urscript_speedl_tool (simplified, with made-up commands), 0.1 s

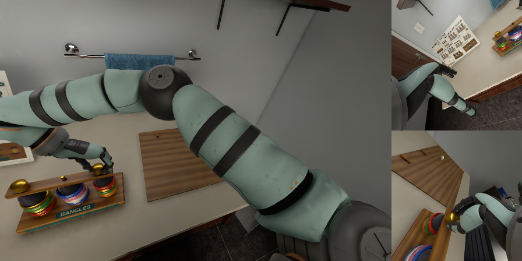R -211 383 240, 0 100 1, 99 0 14, 19, tips 11 23 104, 18 55 105, 3 54 105. L -453 218 -144, 0 100 0, 59 0 -81, 81, tips 13 10 103, 18 -89 104, 3 -90 105. Base. Head -37 31. Camera 523, 9 66 75, 99 -14 0

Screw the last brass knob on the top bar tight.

right: speedl(in_tool([-0.003, 0.003, 0.001, -0.03, -0.02, 2.11]), a=5)
right: rq_move(240)
right: set_thumb([0.000, 0.000, 0.000])
right: set_index([0.000, 0.000, 0.000])
right: set_middle([0.000, 0.000, 0.000])
left: speedl(in_tool([0.000, 0.000, 0.000, 0.00, 0.00, 0.00]), a=5)
left: rq_move(0)
left: set_thumb([0.000, 0.000, 0.000])
left: set_index([0.000, 0.000, 0.000])
left: set_middle([0.000, 0.000, 0.000])
set_base([0.000, 0.000, 0.00])
set_head([0.00, 0.00])
